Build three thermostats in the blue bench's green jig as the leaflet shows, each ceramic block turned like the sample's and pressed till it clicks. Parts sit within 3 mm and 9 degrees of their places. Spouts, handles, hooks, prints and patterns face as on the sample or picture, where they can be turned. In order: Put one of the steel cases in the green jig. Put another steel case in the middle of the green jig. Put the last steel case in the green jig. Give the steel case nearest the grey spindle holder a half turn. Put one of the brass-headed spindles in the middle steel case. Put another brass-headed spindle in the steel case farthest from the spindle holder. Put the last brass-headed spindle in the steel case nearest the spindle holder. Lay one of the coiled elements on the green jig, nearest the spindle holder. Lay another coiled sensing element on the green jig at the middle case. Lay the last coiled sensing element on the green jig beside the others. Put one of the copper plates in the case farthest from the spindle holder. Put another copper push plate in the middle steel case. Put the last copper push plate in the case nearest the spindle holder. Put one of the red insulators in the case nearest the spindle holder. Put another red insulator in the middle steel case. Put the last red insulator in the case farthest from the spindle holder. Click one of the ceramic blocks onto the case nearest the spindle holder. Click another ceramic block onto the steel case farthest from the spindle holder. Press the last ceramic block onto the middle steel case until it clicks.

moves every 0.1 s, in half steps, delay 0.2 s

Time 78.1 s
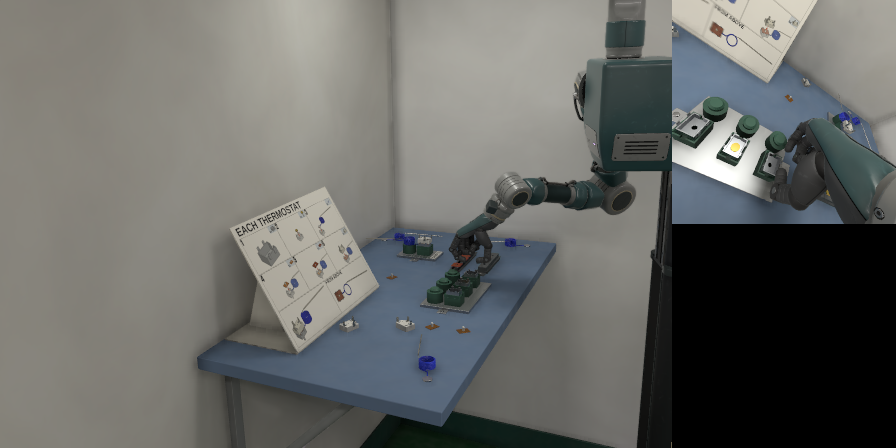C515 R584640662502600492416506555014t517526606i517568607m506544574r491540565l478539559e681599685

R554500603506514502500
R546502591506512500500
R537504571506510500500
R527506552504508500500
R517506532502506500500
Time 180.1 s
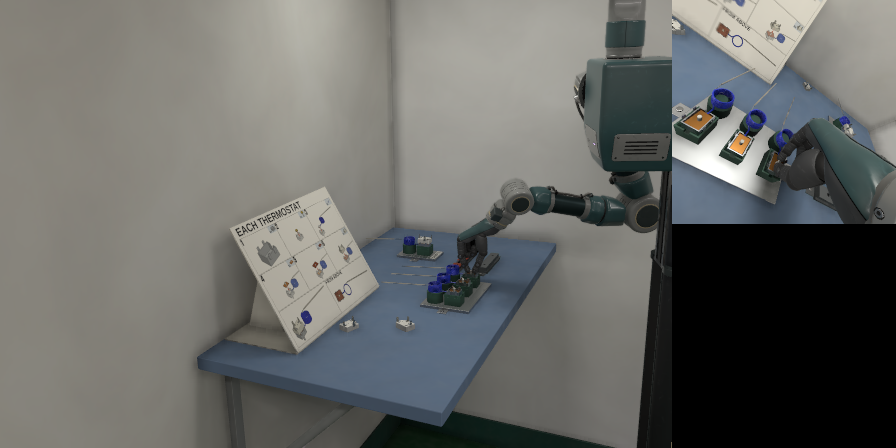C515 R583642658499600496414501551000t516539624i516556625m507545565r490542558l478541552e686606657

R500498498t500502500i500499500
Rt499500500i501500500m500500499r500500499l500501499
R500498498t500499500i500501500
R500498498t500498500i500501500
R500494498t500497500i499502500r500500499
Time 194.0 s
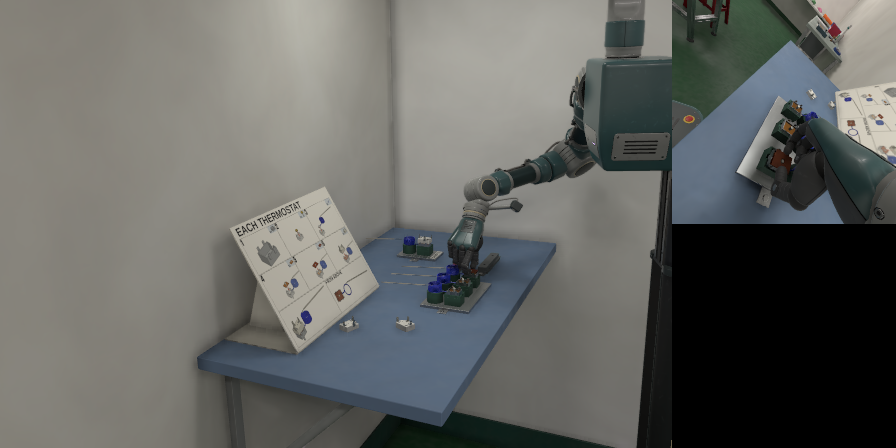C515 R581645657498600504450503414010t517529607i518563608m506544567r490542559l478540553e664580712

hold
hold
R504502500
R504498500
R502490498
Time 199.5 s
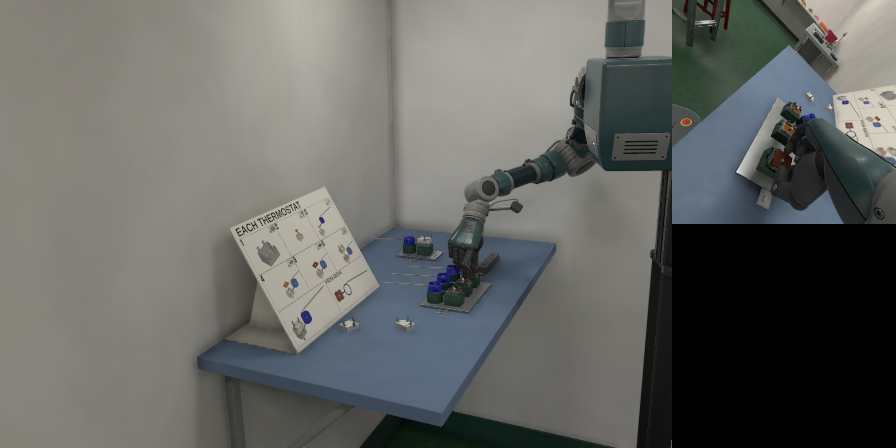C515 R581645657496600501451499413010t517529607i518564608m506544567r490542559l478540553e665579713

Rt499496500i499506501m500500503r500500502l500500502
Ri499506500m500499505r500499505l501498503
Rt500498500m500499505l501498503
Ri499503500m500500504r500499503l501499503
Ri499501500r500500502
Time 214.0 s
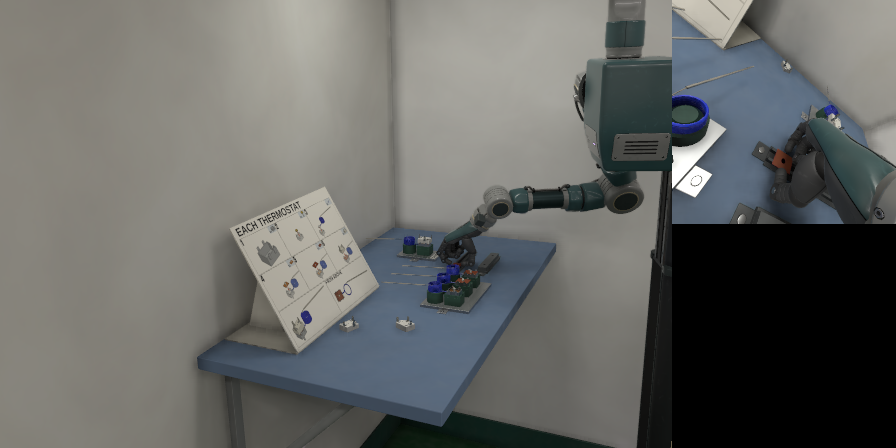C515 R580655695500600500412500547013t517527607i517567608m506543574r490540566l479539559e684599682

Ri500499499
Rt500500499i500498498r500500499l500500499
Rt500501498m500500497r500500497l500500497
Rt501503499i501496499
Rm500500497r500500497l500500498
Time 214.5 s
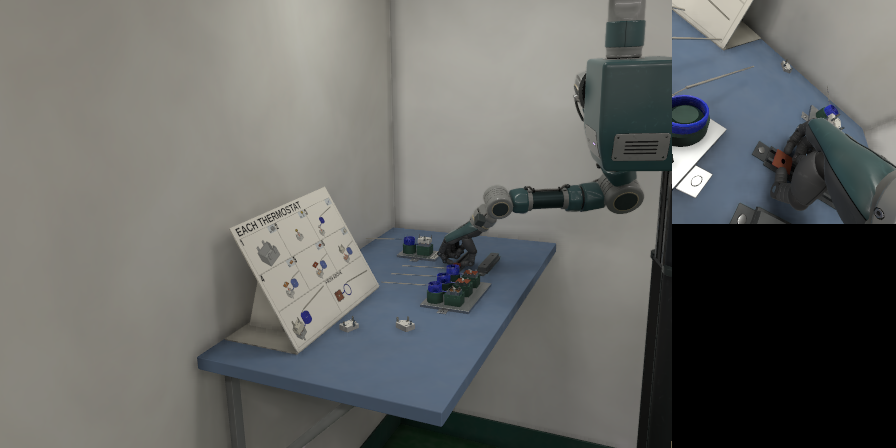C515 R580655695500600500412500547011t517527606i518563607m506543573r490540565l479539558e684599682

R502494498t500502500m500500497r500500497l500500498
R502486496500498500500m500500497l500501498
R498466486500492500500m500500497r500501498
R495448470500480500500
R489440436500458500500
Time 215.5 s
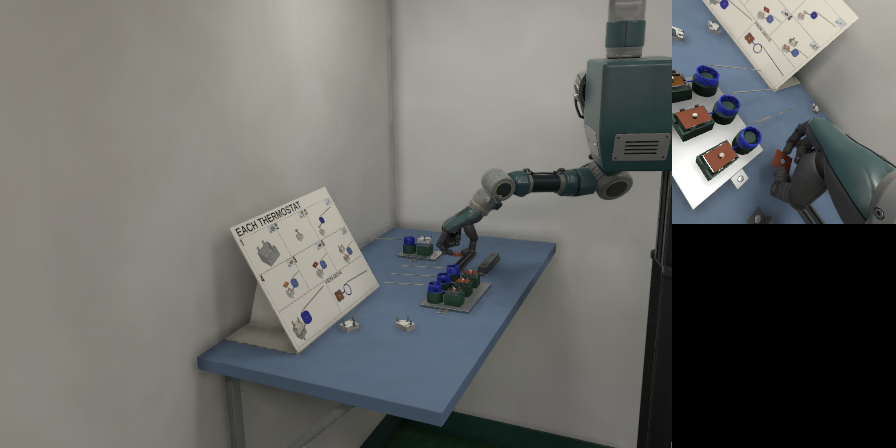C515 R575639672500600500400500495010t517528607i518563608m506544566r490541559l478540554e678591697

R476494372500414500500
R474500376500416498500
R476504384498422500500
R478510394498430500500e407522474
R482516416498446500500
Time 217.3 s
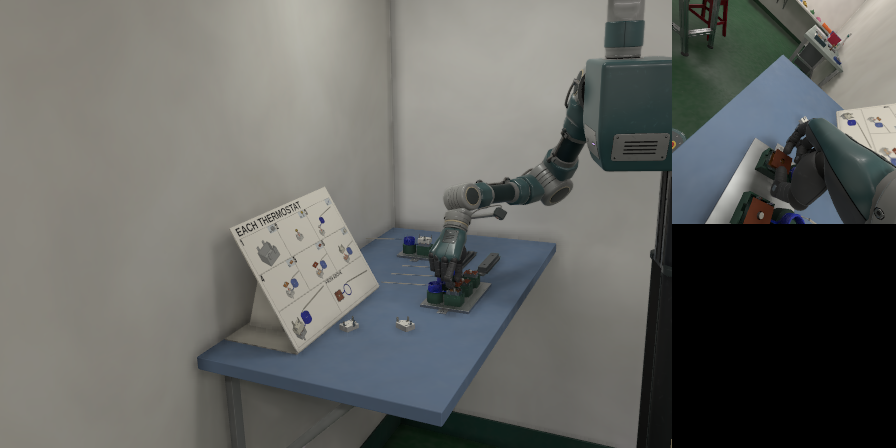C515 R565642628500600500453500412010t517528607i518563608m506544566r490542559l478540554e642595697

R500510496
R502508496
R502506498t501502498i500497499r500500499
hold
R502502498
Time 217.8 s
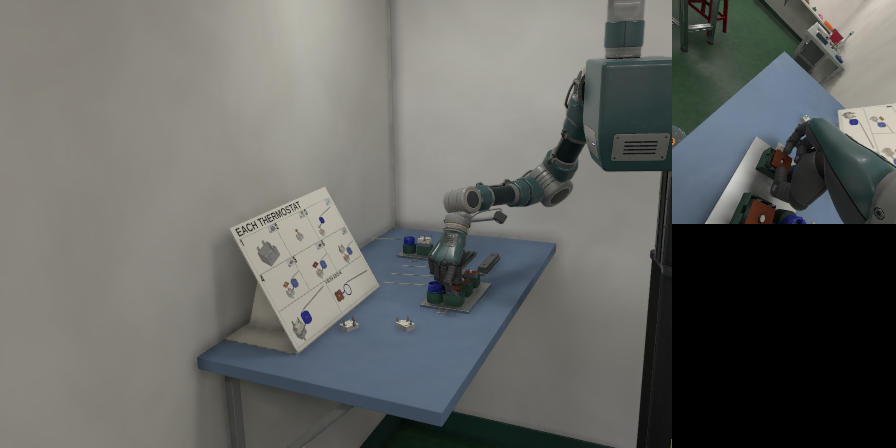C515 R565644627499600502453501412010t517528607i518563608m506544566r490542559l478540554e642596695

hold
hold
hold
R500500498t500501499i500498499
R500502498t500500501i500499500
Rt500499500i500501500
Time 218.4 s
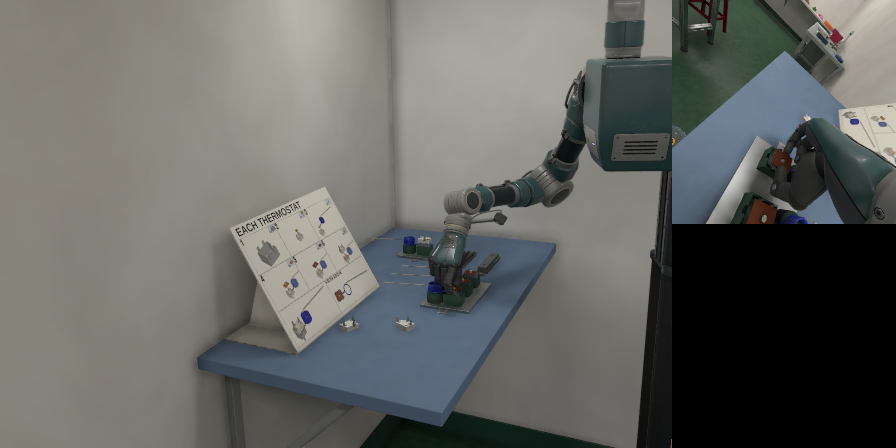C515 R565645628499600502453501412010t518529606i518564608m506544566r490541559l478540554e642596695

Rt500498500i500502500
R502494498t500497501i500503500
R502484498t500497500i500503500
R502466498t499496500i499505500m500499503r500500502l500500502
R502454498t499498499m500499505l501498503
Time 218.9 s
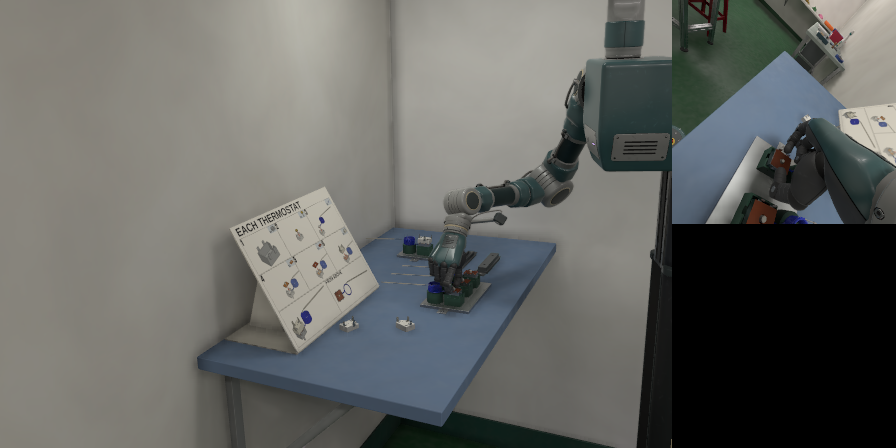C515 R565645627499600502453501412014t518526607i518566608m506544566r490541559l478540554e642596695

R502452498m500500506
R502458498i500501499r500500502l501499503
R502472498m500500503
R502484498r500500502
R502492498r500500502l500500501
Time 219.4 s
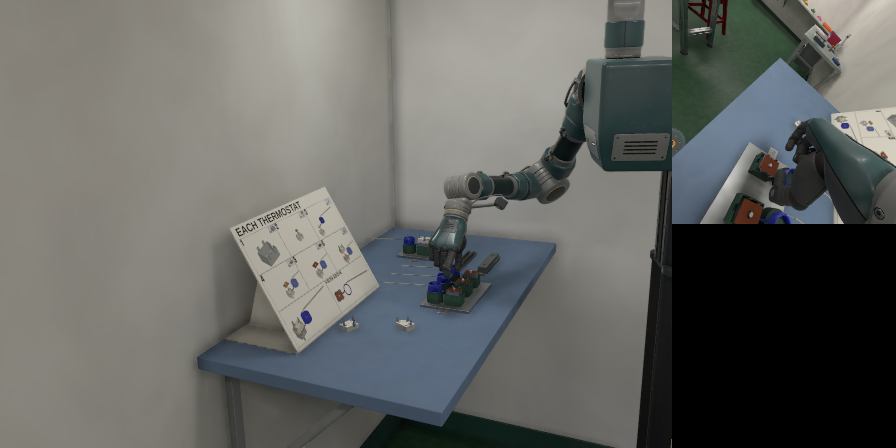C515 R565634628499600502453501412018t517524606i517570608m506544573r490541562l479539557e640594697

Rl500500501
Rr500500502l500500501
hold
Rr500499501
Rr500499501
hold
hold
hold
hold
R502500498
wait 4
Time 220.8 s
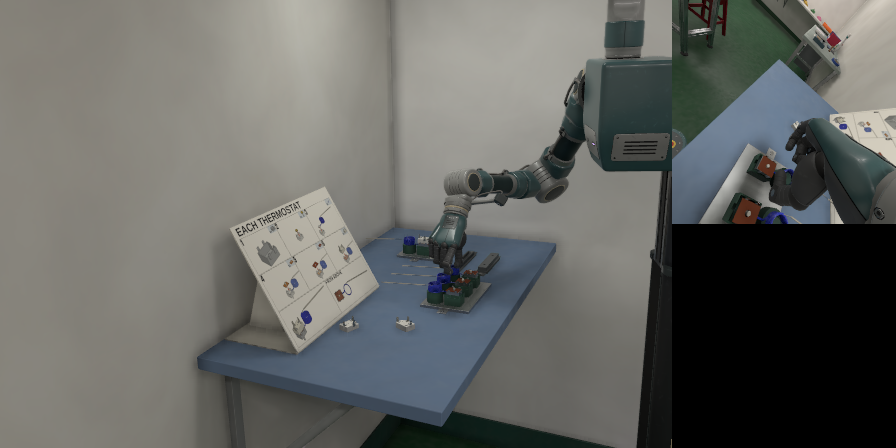C515 R565633628499600502453501412018t517524606i517571607m506543574r490540566l479539559e640594698

hold
Rt500499501i500501502m500500501
Rt501494509i500508511m499501512
Rt502482517i501521517m498510532
Rt500472515i504529512m499538545
Rt499472507i505521505m501559535
Rt498483500i506509501m502543516
Rt497493499i504504500m502524502
Rt498498499m500510499
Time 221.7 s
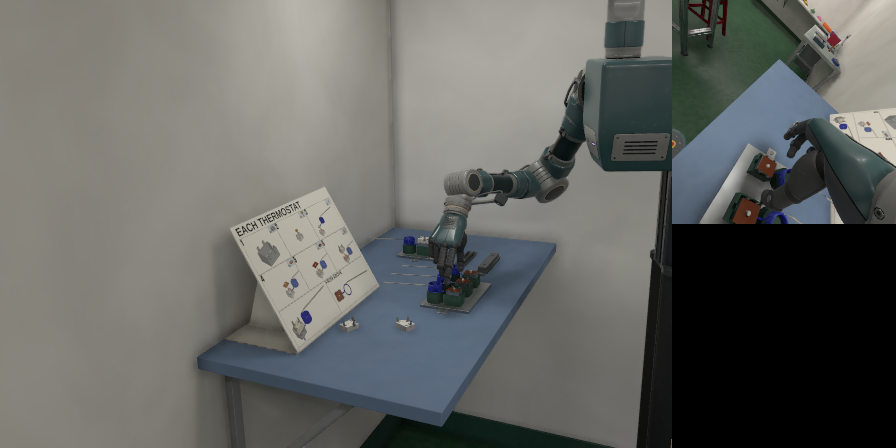C515 R565633628499600502453501412080t518495624i520602625m505580623r490540566l479539559e640594698

Rt499499500
R502498500500502500500t500507501i500498500m500496500
R498496516500506500500t500512501i500492500m500489500
R491492540502510502500t500515501i500490500m500487500
R479490570502518502500t499513500i500492499m500488500
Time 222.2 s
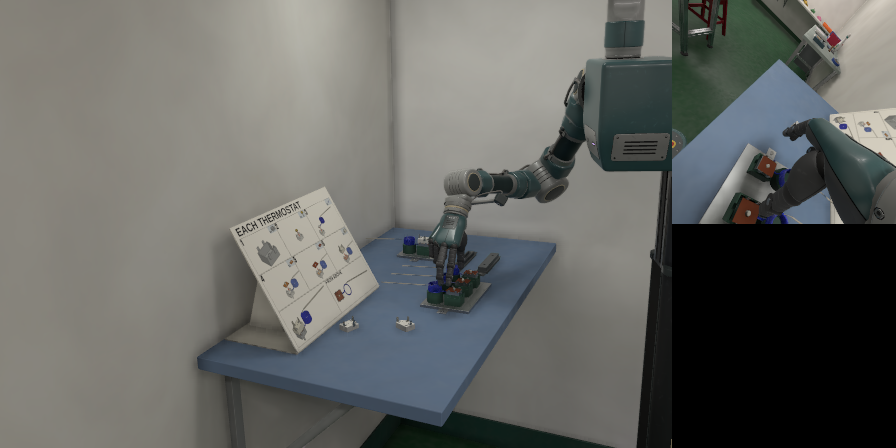C515 R565633628499600502452501412093t515492624i524601626m506602625r490540566l479539559e640593698

R472492593502524504500t499513500i500491499m500488500
R460494611502532504500t500507500i500489500m500488500
R452496619504534506500t500506500i500489500m500495500
R442498621504536506500t500504500i500495500m500496500
R436500619504536506500t500501500i500499500m500499500e500488510
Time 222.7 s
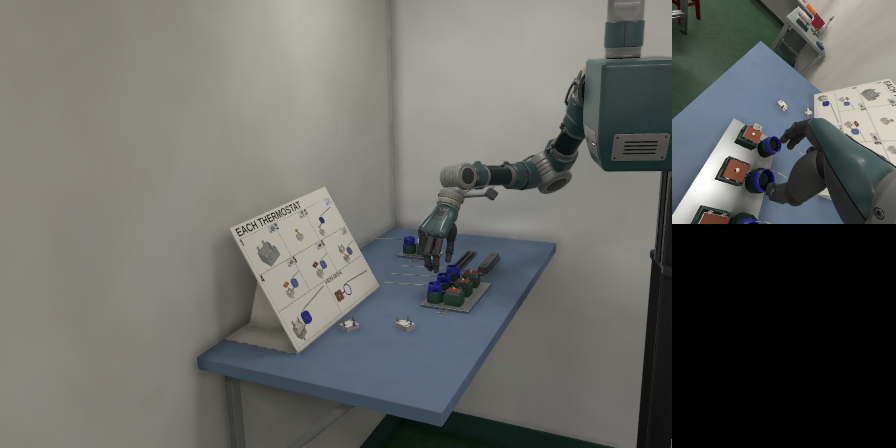C515 R559632646498600503438501422058t515511624i524586625m506583625r490540566l479539559e644588705

R428502617504538504500t500505500i500499500m500496500r500500498l500501498
R422502611506538504500t501500500i500499500m500499500r499500500l500501500
R414504608506538506500t500505500i500496500m500498500r500500499l500500499
R410506604506536506500t500499500i500499500m500501500r500500501l500500501
R404512598506536506500r500500501
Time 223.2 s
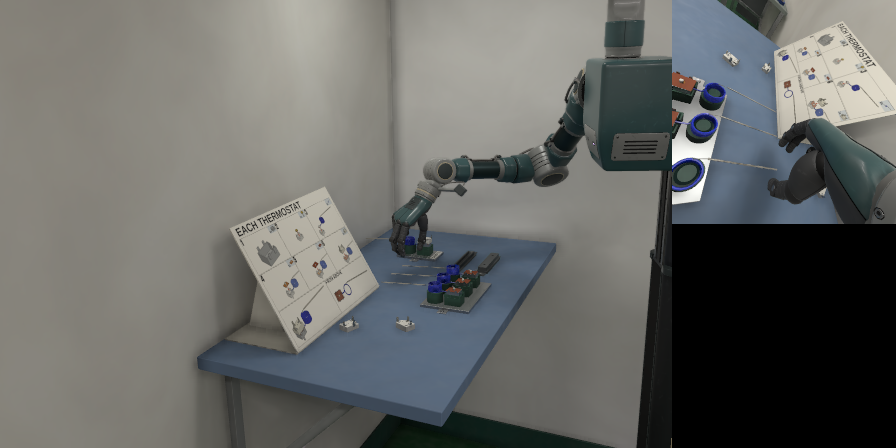C515 R543633677497600507416501445048t515516624i524580625m506578625r490540565l479539558e643585708

R402514592506536504500
R405518578506534504500
R415522566506528504500
R433524547506522502500
R453524531504516502500
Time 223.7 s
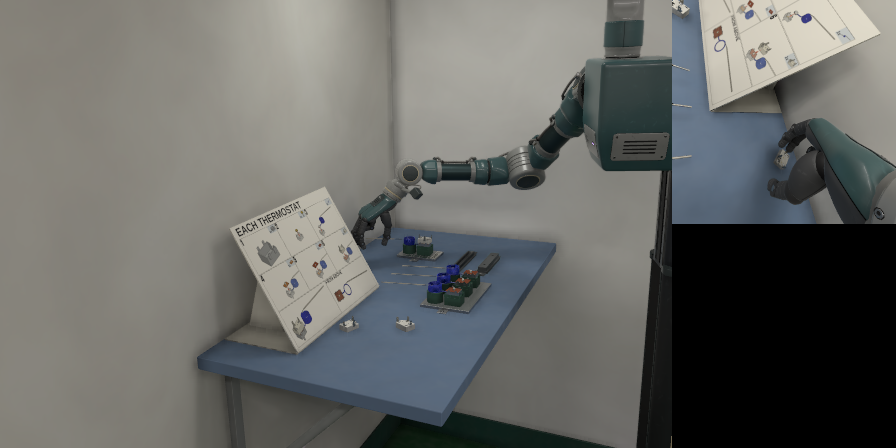C515 R517637703497599513403500475049t515515624i524579625m506579625r490540566l478539559e622585700

R472520515
R488516504
hold
R502502498
hold
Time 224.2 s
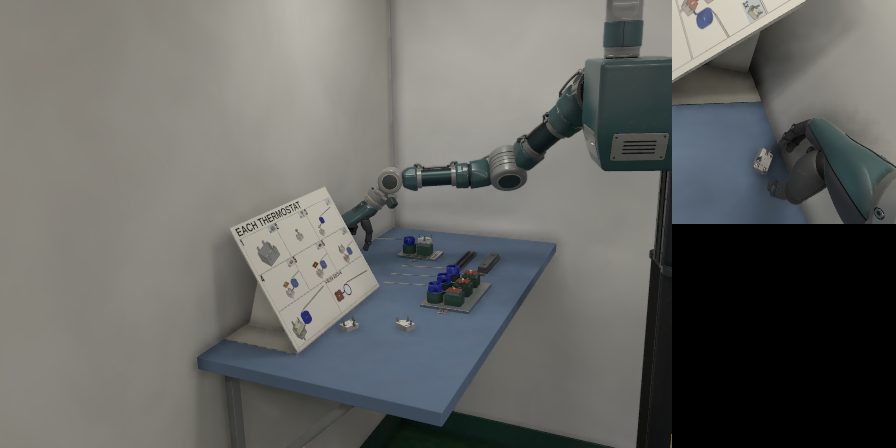C515 R508642709498599515401500484049t515515624i524579625m506579625r490540566l478539559e613584696

hold
R502498498500502500500
hold
R502498496
hold
hold
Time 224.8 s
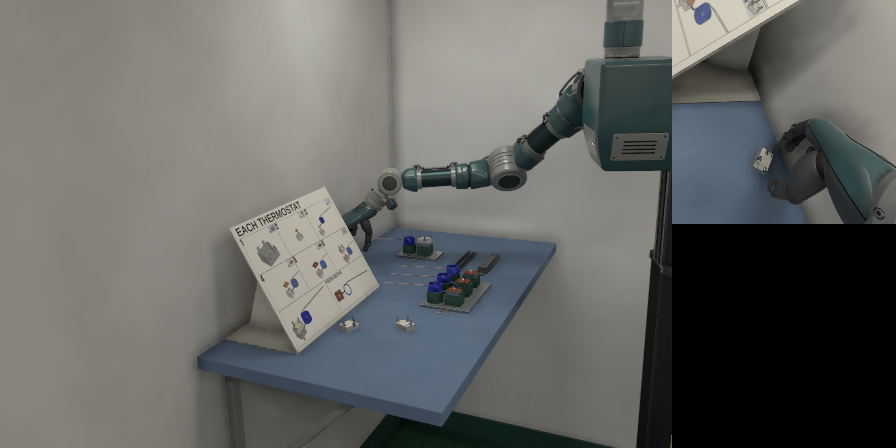C515 R508643709498599515401500485049t515515624i524579625m506579625r490540566l478539559e614584696

hold
hold
hold
hold
R502496498
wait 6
R500514492502498500500
R498530488502496500500
R496538484500496500500
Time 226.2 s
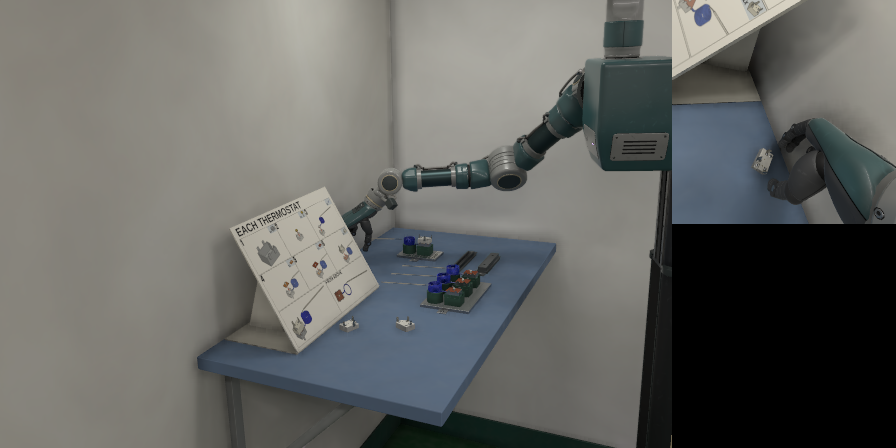C515 R508643709498599515401500485049t515515624i524579625m506579625r490540566l478539559e614584696

R496532488
R500524494500498502500
R502518496
hold
R502504496
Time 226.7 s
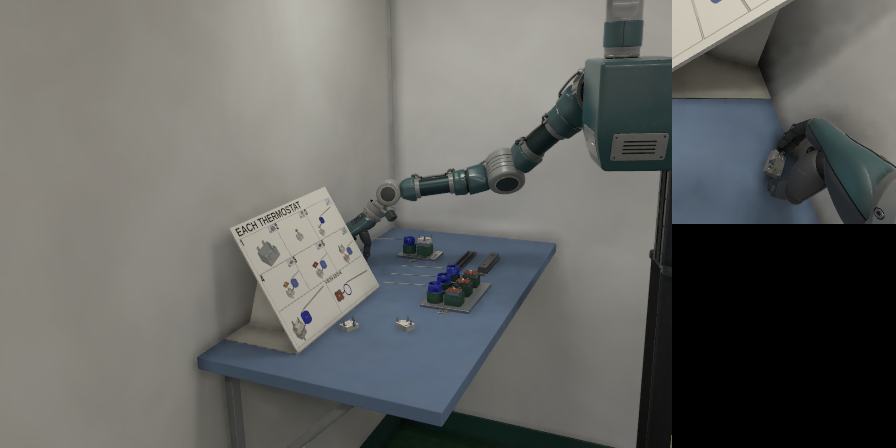C515 R507651707497599515402500482049t515515624i524579625m506579625r490540566l478539559e611585693

hold
hold
hold
R502498500t500505500i500495500m500495500
R502500500
Rt500505500i500495500m500495500
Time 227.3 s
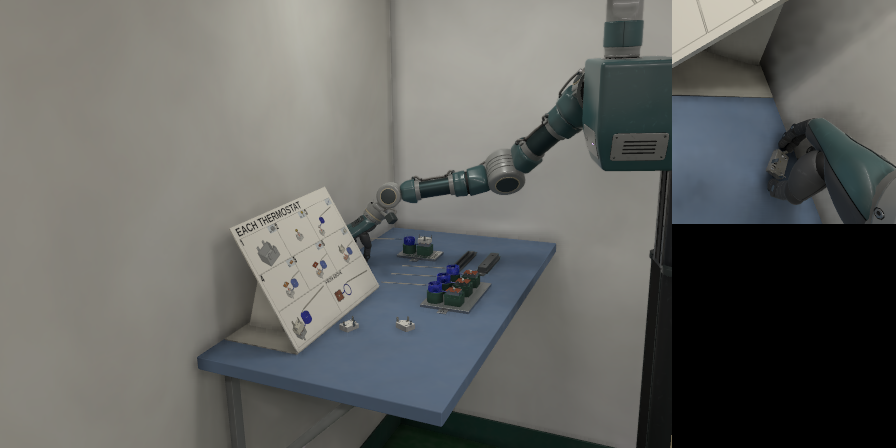C515 R507652707497599515402500482048t515515624i524578625m506579625r490540566l478539559e611585692

Rt500504500i500495500m500495500
Rt500504500i500495500m500495500
Rt500504500i500495500m500495500
Rt500499500i500499500m500498500
Rt501512498i499495499m500496499r500500499l501500499
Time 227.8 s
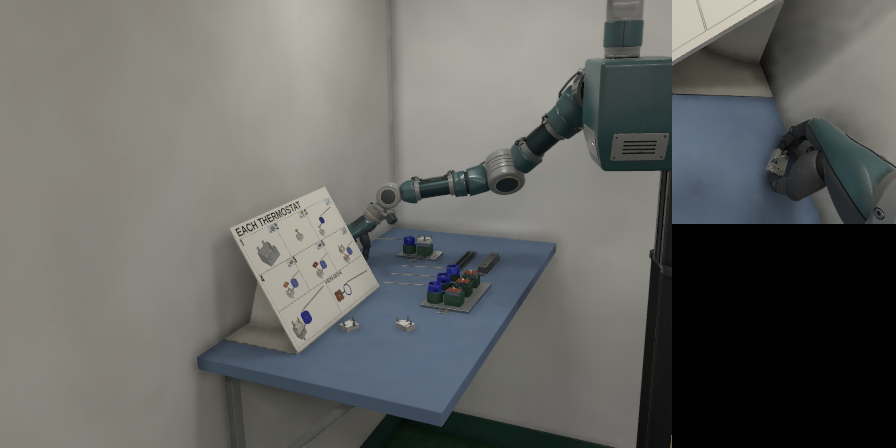C515 R507652707497599515402499482033t515521625i524570626m506570625r490540566l478539559e611585692

R504492498t502525493i499489497m500491496r500500497l501500497
R506484496500502500500t503533488i498485495m500486494
R520470488500512500500t503531489i498484495m499485494r500500497l501500497
R538464475500524500500t503531489i498482495m499484494r500500497
R565466461500544498500l500500498
R587476450498560498500r500500497l500500498
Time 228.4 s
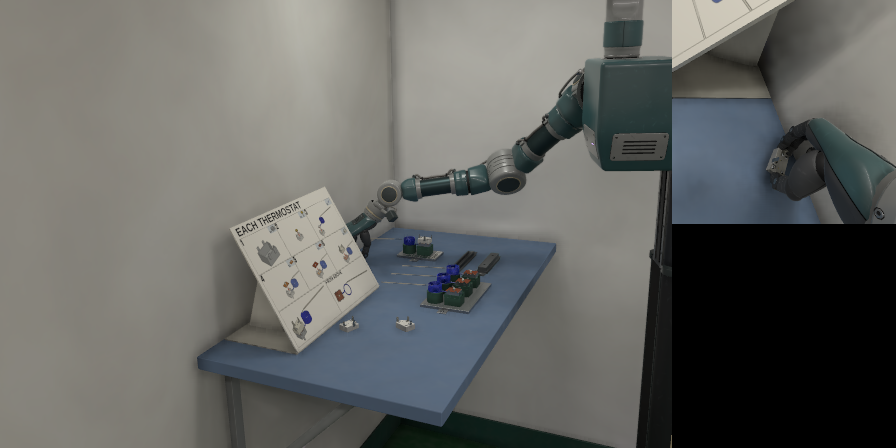C515 R509649706498599515401500487030t515524624i523569625m506570625r490540562l479539556e616587694

R593490448498568500500
R587502452500566502500i498483495r500501497l500501498
R569514463500554500500
R550520473500538500500
R528520485500522498500r500501499l500501499
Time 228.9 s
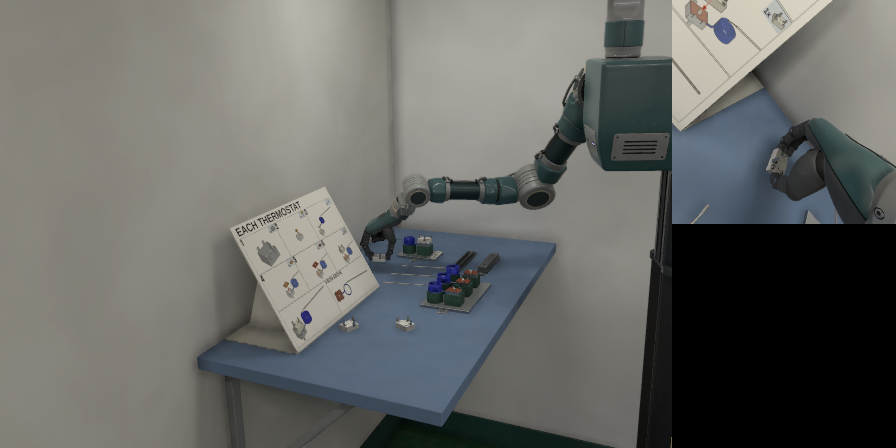C515 R529645695505599515407499537030t515524624i524569625m506569625r490540558l479540553e634599687

R512518492
hold
R502504496r499501499l500501499
R502500496
hold
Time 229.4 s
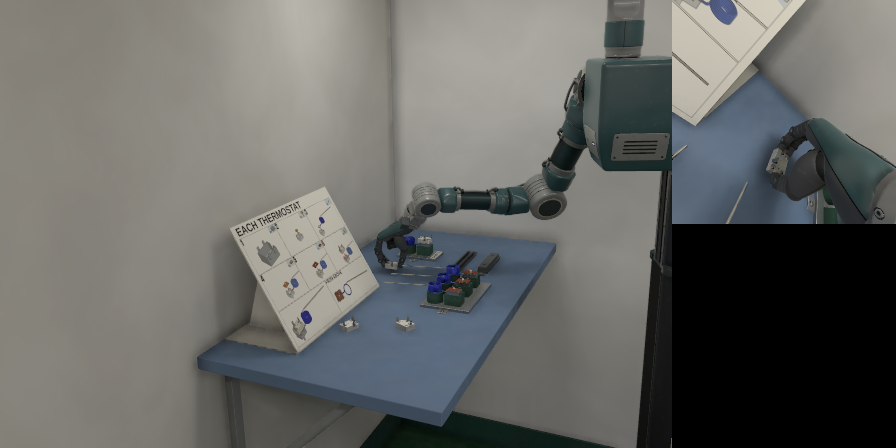C515 R534649693508599514413500550030t515524624i523569625m506569625r490541557l478541551e635602684

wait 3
R500502498
R500508498
R500510498
R502510498
R502506498
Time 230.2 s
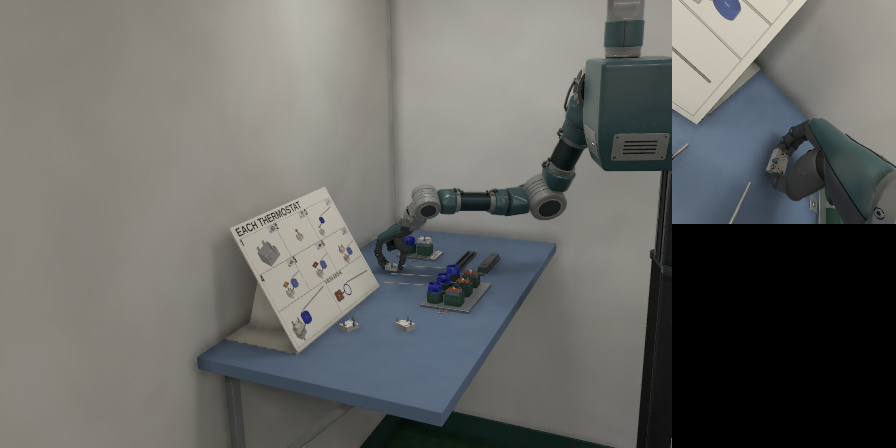C515 R534650693508599514413500549030t515524624i523569625m506569625r490542556l478542551e635602684

R502504498
hold
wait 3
R502500498
R502502500
R502504500
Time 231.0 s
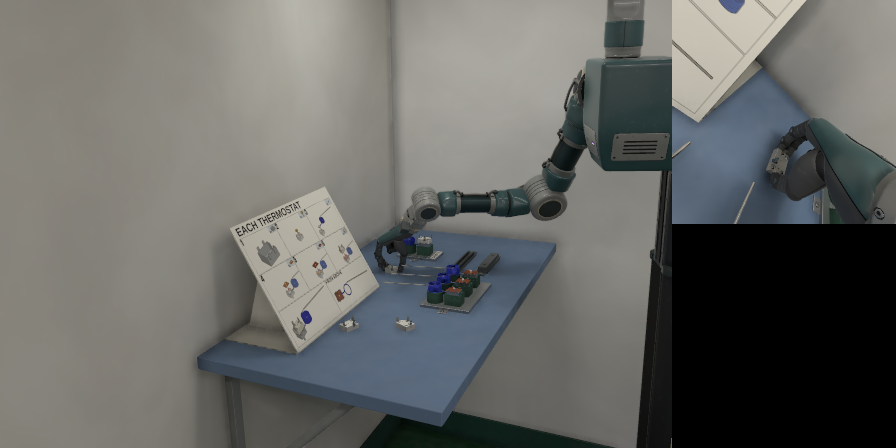C515 R534652693508599514413500549030t515524624i523569625m506569625r490542556l478542551e635602683

R502504498
R502498498
hold
hold
hold
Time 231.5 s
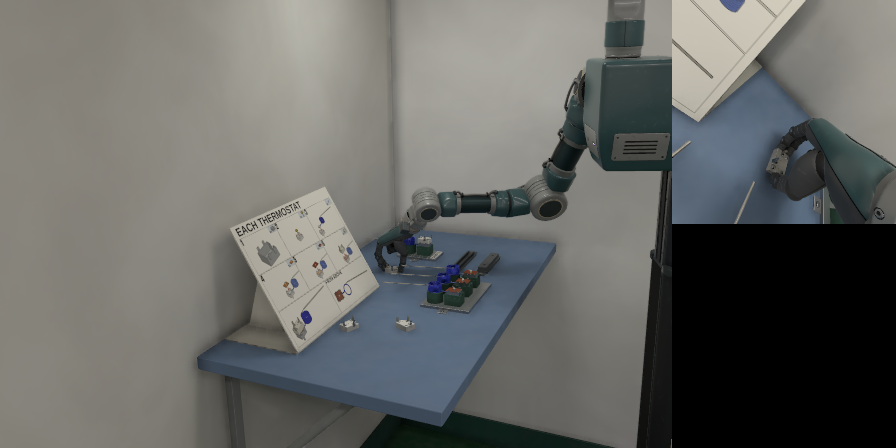C515 R534652693508599514413500549030t515524624i523569625m506569625r490542556l478542551e635602683

hold
hold
Rt502527491i499485496m500487495r500501500
R500496498t501512498i499494499m500494499
Rt500499500i500501500m499500500r500499500
Rt500499500m499501500r500499500
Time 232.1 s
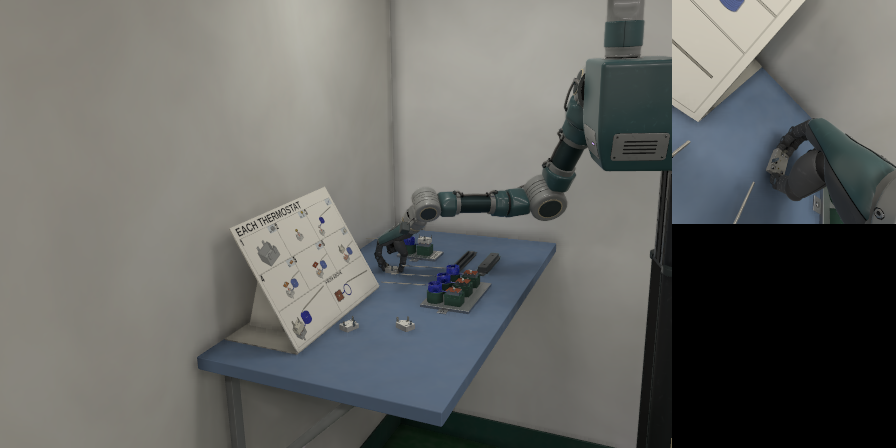C515 R534652693508599514413500549030t515524624i524569625m507570625r490543556l478542551e635602683

R502492498t500499500i500502500m500502500
R502486498498502502500t500499500i500502500m500502500
R502478498t500496500i500504500m500504500l500500501
R502472498500498500500t500493500i500506500m500507500r500498503l500499501
R502470498500480500500t500495500m500505500r500499506l501497504
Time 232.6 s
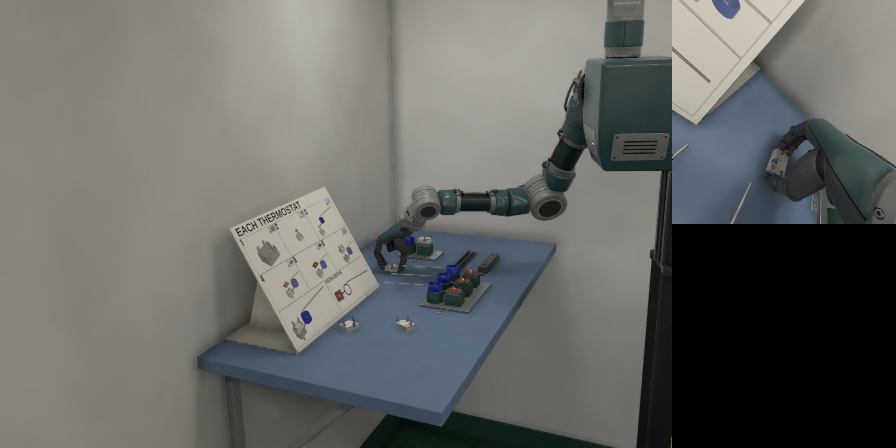C515 R534650693507599513413500550036t515521625i524572626m506572625r490542556l478542551e635602684

R502476498498462502500r500499505l501498506
R504482498496444502500l501499503
R506486498494432500500r500500502l500500502
R504490498494424500500r500500502l500500502
R504494498492422500500r500500502
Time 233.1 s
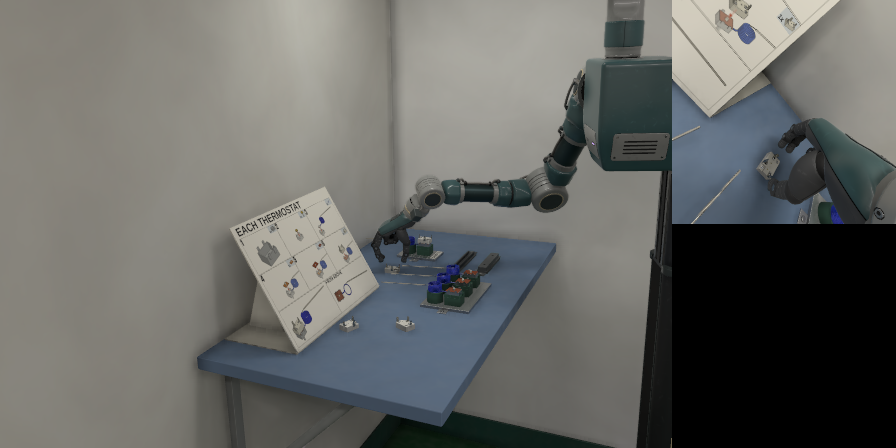C515 R534645693503599513403500524047t515515625i524578626m506578625r490540562l478540556e639598691

R502494500492422498500t500501500r500500502l500500502
R502494502494424498500r500500502
R502496502494424498500l501500501
R502498502494424496500r500500501
R500496502494430496500
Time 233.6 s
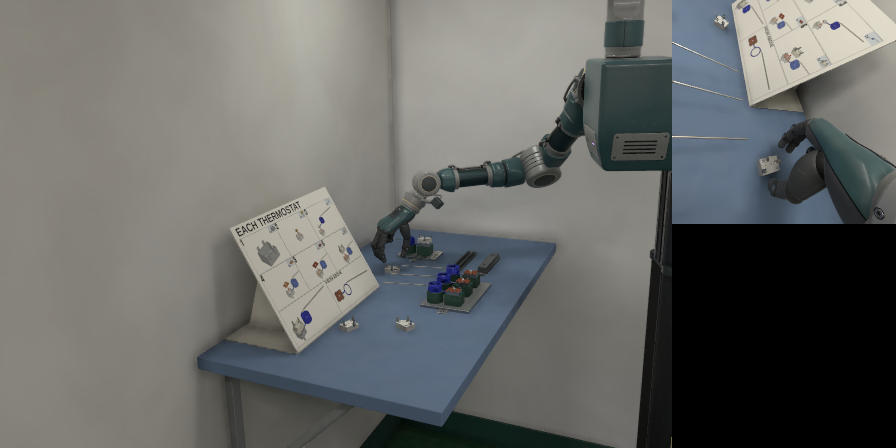C515 R534643693497600506409500458047t515516625i524578626m506578625r490540565l478539559e639585707

R500496500496438496500
R502498498496450496500
R502498498498462496500
R502498498500476498500
R502498498500486498500
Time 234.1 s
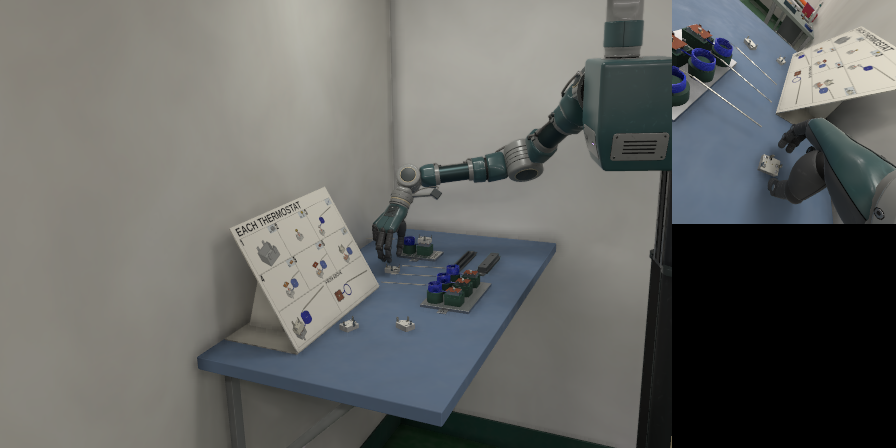C515 R534643693499600500443499418047t515516625i524578626m506578625r490540566l479539559e627581707

hold
hold
hold
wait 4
R500512496502498500500t500501500i500499500m500499500
R498526496t501508499i500496499m500496499r500500499
